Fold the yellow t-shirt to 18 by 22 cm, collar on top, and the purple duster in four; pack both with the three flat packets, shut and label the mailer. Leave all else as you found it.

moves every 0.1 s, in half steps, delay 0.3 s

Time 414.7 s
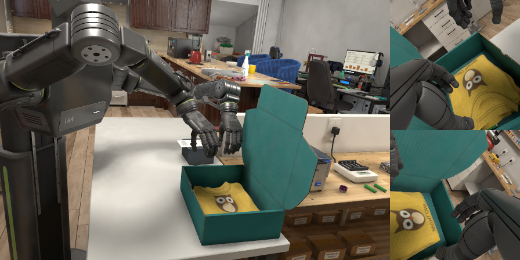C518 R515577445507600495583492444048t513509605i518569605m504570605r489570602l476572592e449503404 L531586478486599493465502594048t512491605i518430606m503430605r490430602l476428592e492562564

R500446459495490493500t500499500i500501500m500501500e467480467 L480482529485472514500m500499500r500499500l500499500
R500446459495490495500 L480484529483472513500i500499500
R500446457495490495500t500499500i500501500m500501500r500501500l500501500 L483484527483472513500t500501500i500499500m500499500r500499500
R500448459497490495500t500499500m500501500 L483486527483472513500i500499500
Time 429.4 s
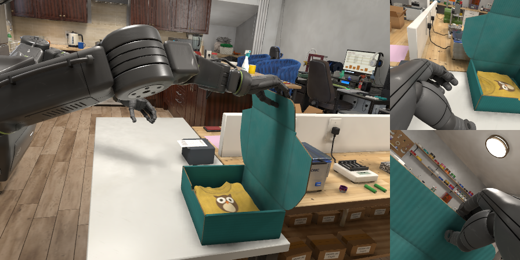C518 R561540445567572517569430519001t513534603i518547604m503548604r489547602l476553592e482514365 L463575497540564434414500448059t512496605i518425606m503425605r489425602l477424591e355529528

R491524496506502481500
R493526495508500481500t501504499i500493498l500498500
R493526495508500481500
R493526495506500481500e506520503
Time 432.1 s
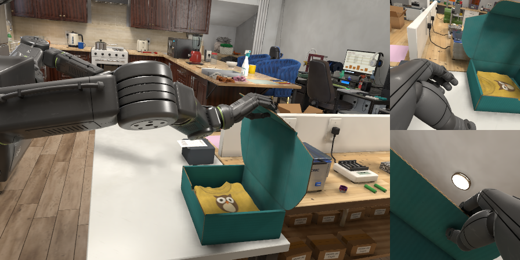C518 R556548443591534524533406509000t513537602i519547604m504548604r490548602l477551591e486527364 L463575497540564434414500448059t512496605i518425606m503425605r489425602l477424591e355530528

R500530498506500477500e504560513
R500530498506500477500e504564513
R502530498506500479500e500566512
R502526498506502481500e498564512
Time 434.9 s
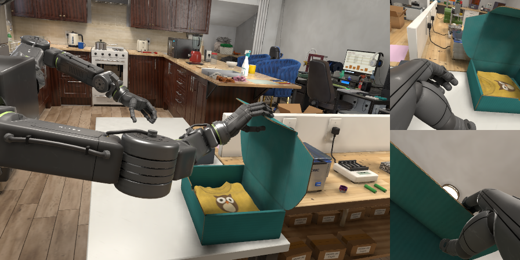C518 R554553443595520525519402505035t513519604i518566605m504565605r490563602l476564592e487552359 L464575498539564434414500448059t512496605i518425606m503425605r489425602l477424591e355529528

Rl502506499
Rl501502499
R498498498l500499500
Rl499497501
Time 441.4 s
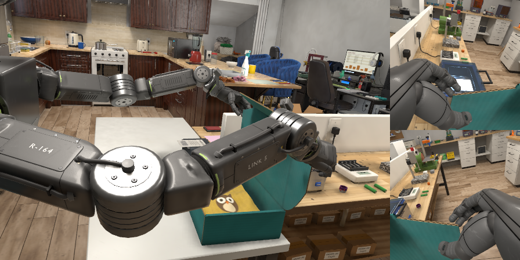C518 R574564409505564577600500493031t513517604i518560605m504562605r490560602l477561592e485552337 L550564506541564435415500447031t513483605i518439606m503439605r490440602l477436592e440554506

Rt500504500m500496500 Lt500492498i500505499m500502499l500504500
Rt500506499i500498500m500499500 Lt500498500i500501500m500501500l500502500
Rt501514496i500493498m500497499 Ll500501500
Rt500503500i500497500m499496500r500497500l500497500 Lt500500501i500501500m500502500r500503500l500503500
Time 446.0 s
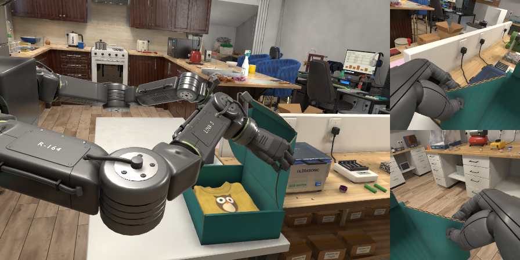C518 R561566414555564554570500429000t513537602i516547604m504549604r490551602l477546592e486554341 L541566495574564479472501404000t514463602i518454604m504451605r489449602l477454592e435562509

R493500505500502500500 L498500491498498500500
R490500508500504500500e505488515 L496500487498496500500
R487500514500508502500e507468518 L495500483500492500500
R485500515500510502500e508452520 L494498478500490502500
R484500519500510502500e508440522 L494498477500490502500
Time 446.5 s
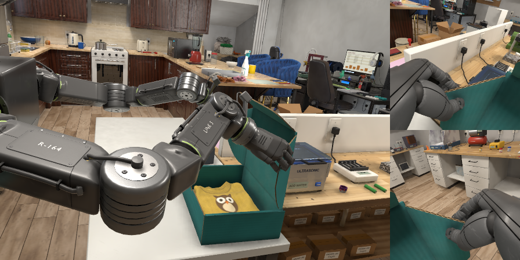C518 R561566414556564553569500428000t513537602i516547604m504549604r490551602l477546592e486554341 L541566494574564479473500404000t513463602i517453604m504451605r489449602l477454592e435562509

R486500518500510502500t503517491i500486494r500499500e506434523 L497498475500490500500e515490486
R486500518500510502500e505436525 L499498475500490500500e515466495
R488500518500510502500e503442529 L499498475500492500500e514442503
R489500516500508502500i502485494r500499500e501452529 L498500477500492502500e512440502
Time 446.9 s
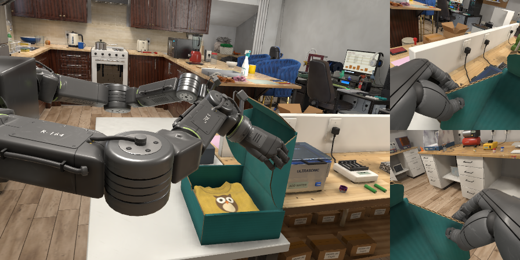C518 R559566416559564549565500424000t514537602i516547605m504548604r490549601l477546592e487545344 L540566491575564484479501402000t514463602i517453605m504452604r489451601l477454592e437562507

R491500517500506502500e501462529 L500500480e512442500
R490500519500504502500e501468529 L500498480498496502500e513454496
R490498521500504500500t500518491i497487495m499496499r500498500e498472530 L502498480498496502500e512456490
R490496521500504500500e498476530 L502498480500496502500i499516493m500503498r500501500e513462486
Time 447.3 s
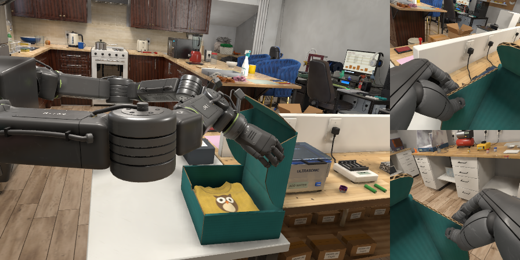C518 R557566419561564546561500421000t515537602i518548605m504547604r490549601l477546592e487538347 L540566488576564488484501401000t515463602i517452605m504453604r489452601l477454592e438555508

R492496519e499480528 L501500482500496502500e513466484
R493496517500502500500t498518491i497485494m500498499r500498500e499484526 L501500482e513472486
R495498517e499488524 L503498484e513478486
R495498515500500502500e498488520 L503500486t501481491m500502500r500501500e510486488
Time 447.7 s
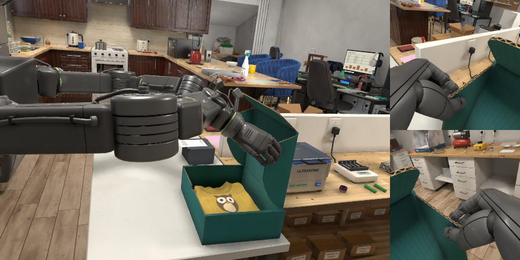C518 R556566421563564544558500419000t516537602i519549605m503546604r490547601l477546592e487533351 L540566486576564490487500401000t515464602i515452604m504454603r489452601l477454592e440548507

R495498513e499488518 L502500488
Ri498484492r500498499e499492514
Rt498518490i498485493
Ri499483492 L501500494t500481490i503517493r500501500
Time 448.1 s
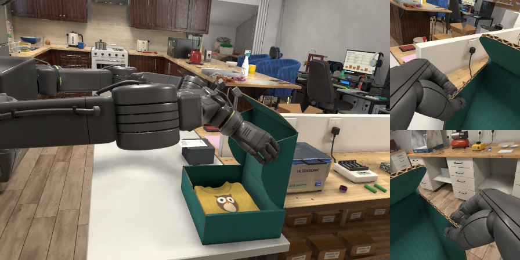C518 R556566423563564543557500418000t516537603i518549606m503546604r490545601l477546592e487530355 L541566484576564491488500401000t515464603i514452604m503453604r489453601l477454592e442544505

hold
hold
Rt500518491i503482492
R495502503t500511495i503488496m500498499 L499500494t499488495i503512496m500502499
R489504502500496500500t500502499i500498499m500499500e498494498 L493502493500504500500t500498500i501502500m500501500e500496502
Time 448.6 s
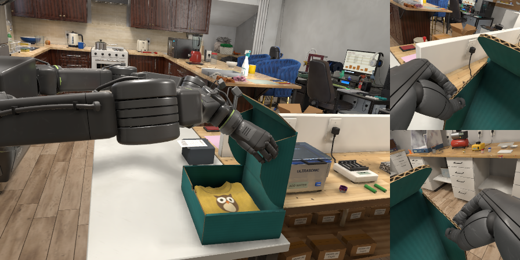C518 R556566424563564543557500418000t513537602i513549604m503547604r490543600l477546592e487529355 L541566484576564491488500401000t514463603i513452605m503453604r489454601l477454592e442544505

R487504504500494500500t499500500i497500500m500501500r500501500l500501500e498492498 L490504490500506500500t500501500i499500500m500499500r500499500l500499500e497492506
R487502506500492500500t499499500i497501500m500502501r500502500l500502500e498492498 L492504490t500501500i499499500m500498500r500498500l500498500
R491502506500492502500t499500500i499499500m500501500r500501500l500501500 L496502491498508502500t500499499i499502499m500500499r500499500l500499500
R493500505500492502500t499499500i499499499m500501500r500501500l500501500 L498502491500508502500t500500499i500502499m500500499r500499500
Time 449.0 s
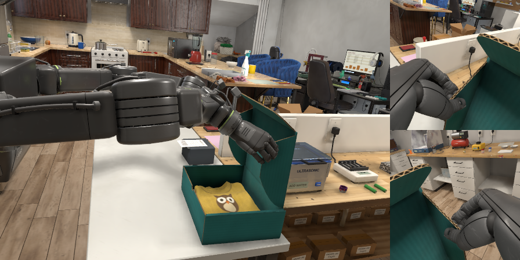C518 R555566424563564544558499418001t514536603i515550605m503547604r490544600l477546592e486528355 L540567483576564491487501401001t515465604i514450605m503453604r489454601l477454592e441543506

R495500505500490502500t499496500i499501499m500504500r500504500l500504500 L498500491500510502500t500504500i499499499m500497500r500496500l500496500
R493500503500486500500t499488501i501507499m500510500r500509501l500511500 L498500491500514500500t499513501i500492499m500492501r500490501l500491500
R493500503502480500500t499493501i502504499m500505500r500508501l500506500 L495500493500520500500t499510501i501495499m500495501r500494501l500494500
R494500501502478500500t500489501i503508499m500508500r500511501l500510500 L495500495500524500500t499512501i503491500m500492501r500491501l499489500
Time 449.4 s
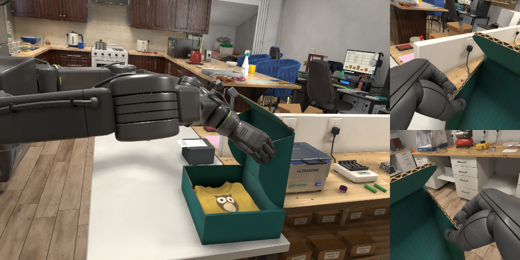C518 R554567424561564546561500420003t514535603i513552605m503549604r490545600l477547592e486528354 L540567482576564488484500401003t515465603i513448605m503451604r489453601l477453592e441543506

R494498499500474500500i503504500m501503501r500507501 L494498497500526500500t499506501i503496500m501497501r500496500l500493500
R492498499500468500500t500491500i505508500m501506500r500509501l500509500 L494498497500532500500t499508501i505492500m501493500r500492500l500490500
R493498495500464500500t500494500i504504500m501503500r500505500 L492498500500536500500i505496500m500496500r500495500l501495500
R491500494500460500500t500493500i504506500m500505500r500506500l500506500e491498450 L488498500500540500500t500506500i505494500m500494500r500493500l500494500e465498532
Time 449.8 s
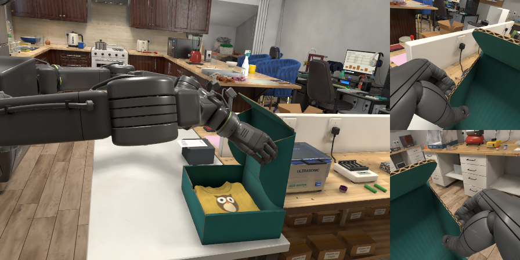C518 R553567425556564553568500427023t513524604i515562604m502558605r490556602l477557592e486528351 L539567481574564480474500404024t513477604i515438605m503443605r489443602l476443592e439543509

R489500492500458500500t500494500m500504500r500505500l500505500 L486498499500542500500i503498500m500497500r500497500e465496532
R487500492500458500500t500494500i502503500m500505500r500505500l500505500 L486500501500542500500t500506500i501497500m500495500r500495500l500495500
R488500490500458500500t500495500i501502500m500504500r500505500l500504500 L486500501498542500500i501499500r500496500l500496500
R490500490500458500500i500500501r500503500 L487500504498542500500t500504500m500496500r500496500
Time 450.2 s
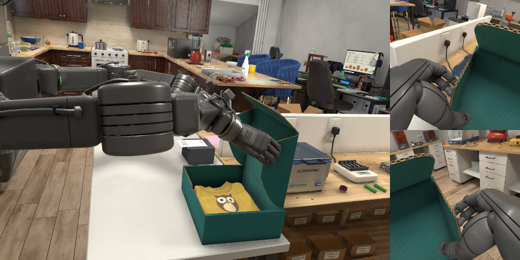C518 R552567425544564563582500442039t513516604i520571605m503564605r490564602l477566592e485528343 L538567481568565466455500411039t513484605i520429605m503436605r489436602l477435592e434543514

R492500488500458500500i499498501 L487500506500542500500i500502500m500498500l500498500
R494502489500458500500i499496501m500501500 L488500508500542500500i499504501
R496502487502458500500i499494500 L490502508500542500500i498506501
R496502487502458500500i499494500 L492502509500540500500i498507501
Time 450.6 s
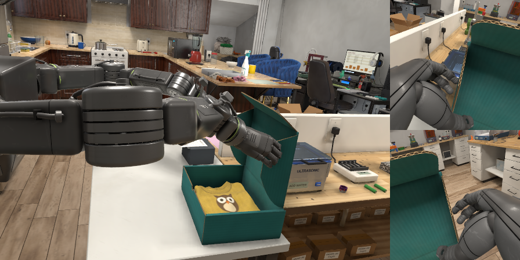C518 R550567423526565572594500466049t513510604i520576605m503568605r489569602l477570592e483528333 L535568481557565449433500426049t513489605i521424605m503432605r489431602l477430592e427543519

R498502487500458500500i499493500e490478488 L494502509500540500500i498507500
R498500489500458500500i499494501e493476497 L494500509500540498500i499506500
R500500488500460500500e498490500 L496500511500542498500
R502498488500460498500e501518494 L496500511500542498500
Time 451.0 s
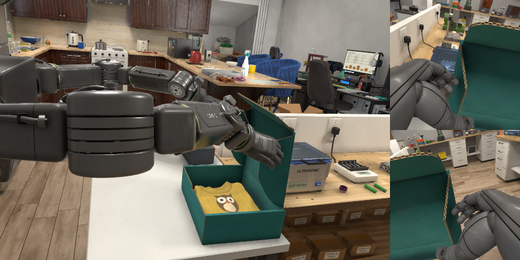C518 R549568422510565576599500486048t513510604i518574605m503569605r489569602l477571592e481529329 L534568482545565438419499441048t513490605i518428605m503431605r489431602l477429592e424543521

R504498489500460498500i500497500 L496498509500542500500
R502498490502460498500 L495500507500542500500i500502500
R500500492502458500500 L495500505498542500500i500501500
R498500491502456500500 L497500506498542498500
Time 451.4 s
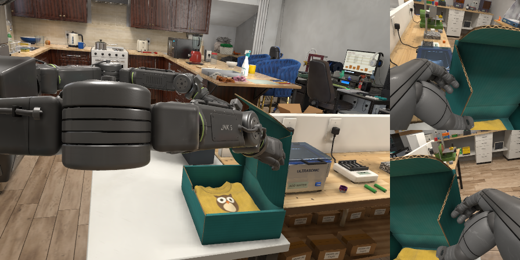C518 R549568420491565575599501511046t513510604i517569606m503569605r489569602l477571592e481529327 L533568484528565429407500463046t513490605i517431605m503431605r489431602l477429592e425545521

R498500491502458498500i501500500 L497500506498540498500i501500500
R497500493502466498500 L495500503500534498500
R495500495502476498500i501501500 L494500501500526498500i501499500
R494500497
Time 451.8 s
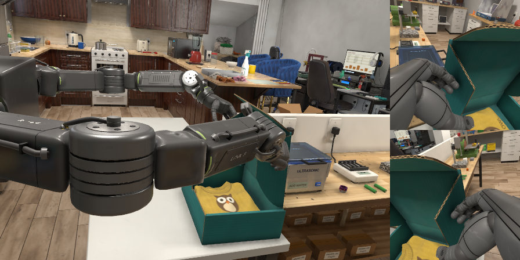C518 R549568418474565572594501534046t513510604i517568606m503569605r489569602l477571592e482540328 L533569485511564424401500485046t513490605i517432605m503431605r489431602l477429592e430549517

R494500499500492500500 Li501498500
Ri501501499
Ri501502499
Ri501502500
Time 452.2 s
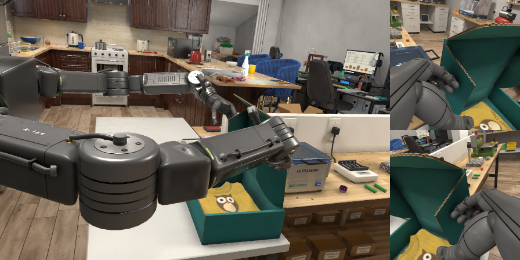C518 R549569417467564569590500543046t513510604i517569606m503569605r489569602l477571592e483543330 L532569486503564423400500496046t513490605i517431605m503431605r489431602l477429592e432550514

Li501499500
R494500499 L494502497
R490504498i501502500 L489506496
R483510495 L480510496
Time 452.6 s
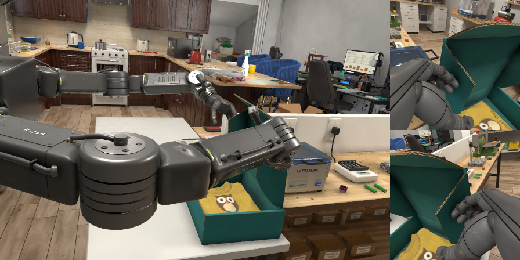C518 R549569417466564569590500544047t513510604i518570605m503569605r489569602l477571592e483543330 L532569486503564423400500496047t513490605i517430605m503431605r489431602l477429592e433550514

R473514493i501501500 L473514493i501499501e481506517
R467518492 L467516492e474502521
R461520491 L463520489e469506523
R461522491 L461522489
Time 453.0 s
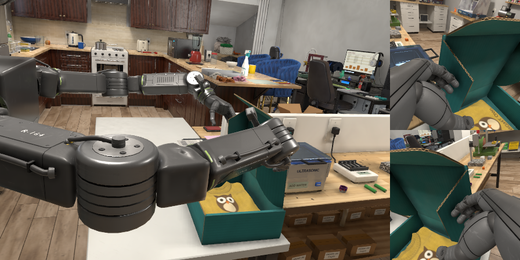C518 R547570417466564569590500544047t513510604i518571605m503569605r489569602l477571592e483544329 L530570485503564423400500496047t513490605i518430605m503431605r489431602l477429592e431551515

R461524491 L461526489
R463528491 L463528491
R465528491i499498500 L463528491i499502499
R465530491i499497500 L465530491i499503499
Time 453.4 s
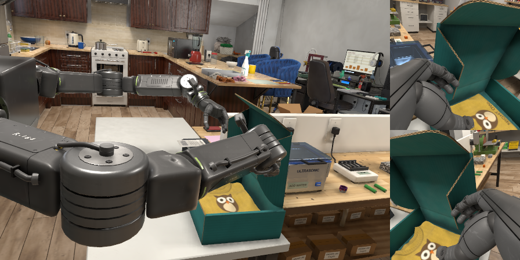C518 R542573415466564569590500544047t513510604i519572605m503569605r489569602l477571592e481544324 L525573484503564424400501496047t513490605i519429606m503431605r489431602l477429592e426552519

R465530491e488506479 L465530491
R469530492e491504484 L469530492
R473530493 L473528493
R479524494 L479524494
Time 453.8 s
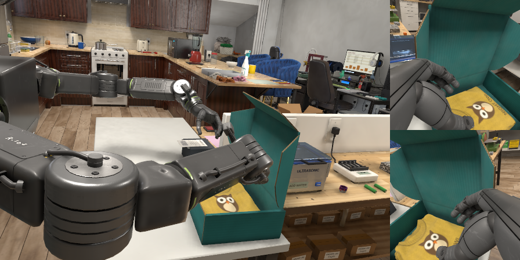C518 R536578414466564569590500544046t513510604i518570605m503569605r489569602l477571592e479546320 L519578482503564424400501496046t513490605i518431605m503431605r489431602l477429592e420554523

R483520495 L482520497
R489512496 L488512498
L492506499
hold
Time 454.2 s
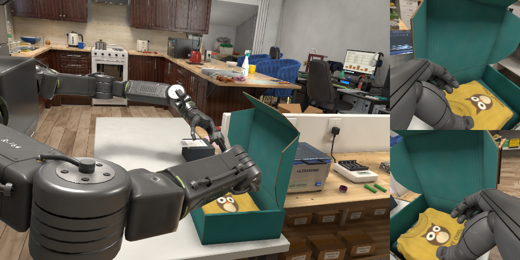C518 R532583413466564569590500544046t513510604i518569605m503569605r489569602l477571592e477547317 L515583481503564424400500496046t513490605i518432605m503431605r489431602l477429592e416556524

hold
hold
R504496491499500494500t500498500i500501500m500502500r500502500l500502500 L500496510503500496500t500502500i500498500m500498500r500498500l500499500
R512492482500500490500t500497500i500502500m500503500r500503500l500503500 L502492523505500493500t500503500i500497500m500497500r500497500l500498500
R522486470499500482500t500495500i500505500m500505500r500505500l500504500 L505486538511500486500t500505500i500495500m500495500r500495500l500496499
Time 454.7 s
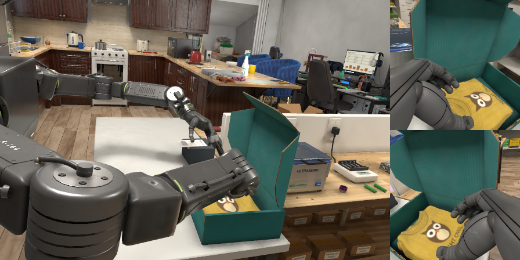C518 R531584413466564569590500544046t513510604i518569605m503569605r489569602l477571592e476547316 L514584481503564423400500497046t513490605i518432605m503431605r489431602l477429592e415557525

R532482461498500477500t500498500i500502500m500502500r500502500l500501500 L507482548514502480500t500502500i500498500m500498500r500498500l500498500
R536480458497500473500t500494500i500506500m500506500r500506500l500505499 L512480555515502476500t500506500i500494500m500494500r500494500l501497499
R538476458497498471500t500498500i500501500m500501500r500501500l500501500 L516476556515502476500t500503500i500498500m500498500r500498500l501500500
R540474463497498471500t500494500i500506500m500506500r500506500l500505498 L519474552517500475500t500506500i500494500m500494500r500494500l500495498
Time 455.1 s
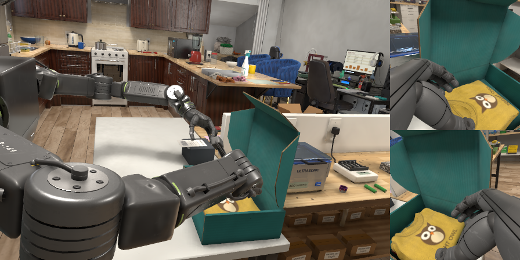C518 R534583410470567569590495544053t513507604i518572605m503572605r489573602l477575592e476548315 L515583485506567426400505497053t513493605i518428605m503428605r489427602l477426592e415557525

R541472467497498471500 L520472546517500475500
R540470469496500469500 L522468543517500473500
R542464473496500467500l499503499 L525464541517502473500
R541462477496500465500 L528462538519502473500l500499500
